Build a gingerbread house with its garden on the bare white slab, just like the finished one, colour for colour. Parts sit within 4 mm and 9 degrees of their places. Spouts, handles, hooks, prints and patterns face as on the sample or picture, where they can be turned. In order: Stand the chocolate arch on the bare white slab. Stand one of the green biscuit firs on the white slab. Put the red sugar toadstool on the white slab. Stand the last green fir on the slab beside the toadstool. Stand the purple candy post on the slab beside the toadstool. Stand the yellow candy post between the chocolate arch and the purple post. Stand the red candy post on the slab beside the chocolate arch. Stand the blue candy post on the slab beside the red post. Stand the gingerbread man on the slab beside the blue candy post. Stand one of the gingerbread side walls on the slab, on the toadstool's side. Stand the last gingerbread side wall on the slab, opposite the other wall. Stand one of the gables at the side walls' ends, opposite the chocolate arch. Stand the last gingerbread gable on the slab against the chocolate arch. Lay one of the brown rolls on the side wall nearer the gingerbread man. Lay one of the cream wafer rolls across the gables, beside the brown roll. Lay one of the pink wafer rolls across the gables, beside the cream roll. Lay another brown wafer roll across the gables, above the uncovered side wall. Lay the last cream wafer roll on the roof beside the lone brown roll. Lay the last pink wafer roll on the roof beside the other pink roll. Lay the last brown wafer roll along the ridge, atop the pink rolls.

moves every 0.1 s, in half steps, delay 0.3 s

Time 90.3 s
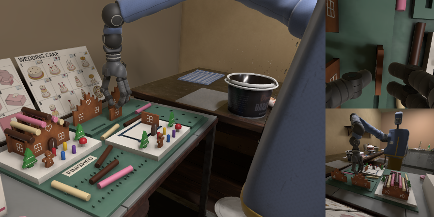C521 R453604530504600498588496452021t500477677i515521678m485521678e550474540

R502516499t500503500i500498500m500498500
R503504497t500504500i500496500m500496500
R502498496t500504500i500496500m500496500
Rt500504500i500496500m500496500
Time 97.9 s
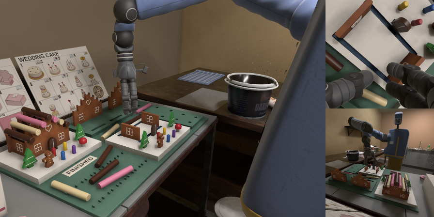C521 R471598499511598481522479405018t500479676i515519678m485520678e561480547

R494510534494466500500
R494512534494466500500
R493514535496464498500
R494514534495464497500
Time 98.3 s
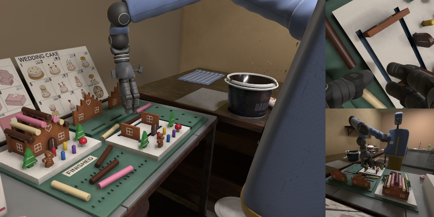C521 R469601508517596479546473415018t500479676i515519678m485520678e556479545

R494514534493466498500
R493516532494466500500e460498474
R496518527494468500500
R497518518496472498500
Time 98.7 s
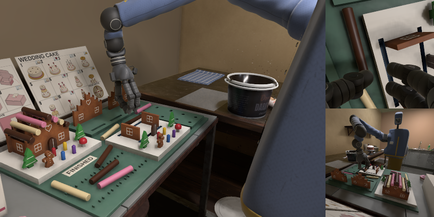C521 R468604516525595479566468432018t500479676i515519678m485520678e549478540

R498520510499482498500
R498518501
R502510496501498502500
hold
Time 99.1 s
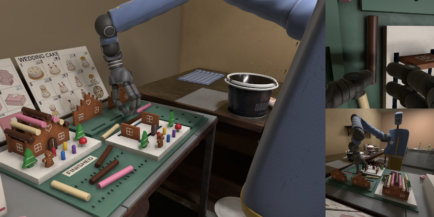C521 R467609522530593481579464451018t500479676i515519678m485520678e541478535

R500496497
hold
R500500497
R502510499502502499500
